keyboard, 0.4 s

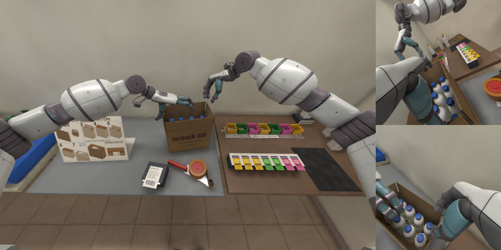R 127 405 616, -27 94 -23, -44 10 89, 37, tips 22 29 153, 34 86 155, 9 86 155. L -69 463 526, 24 97 4, -96 25 -16, 119, tips 22 45 130, 30 -159 130, 5 -160 132. Base. Head 0 46. Camera 1532, 0 72 70, 100 0 0

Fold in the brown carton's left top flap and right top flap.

R> a79 f19 w25 k7 e6 j6 x3 thumb 0 1 0 index 0 -2 0 middle 0 -1 -1 L> d1 f8
